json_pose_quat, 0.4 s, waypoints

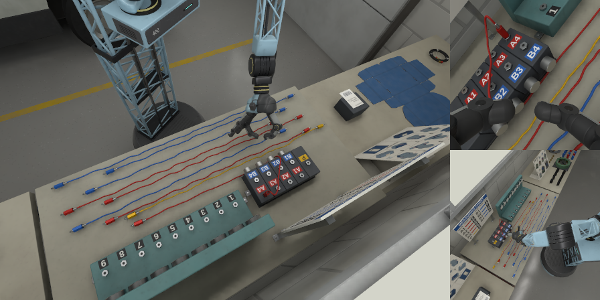R 722 -115 145, 47 -56 -69, -87 -17 -46, 21, tips 0 -24 158, 30 124 157, 0 21 160, -30 125 157. Base. Camera 796 -588 907, -19 40 -89, 84 54 6
{"arm": {"position": [0.722, -0.115, 0.145], "rotation": [0.039, 0.654, -0.645, 0.394], "gripper": 0.021, "thumb": [0.000, -0.024, 0.158], "index": [0.030, 0.124, 0.157], "middle": [0.000, 0.021, 0.160], "ring": [-0.030, 0.125, 0.157]}, "base": [0.000, 0.000, 0.000]}

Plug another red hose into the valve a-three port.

{"arm": {"position": [0.716, -0.048, 0.141], "rotation": [-0.024, 0.585, -0.780, 0.220], "gripper": 0.022, "index": [0.030, 0.124, 0.158]}}
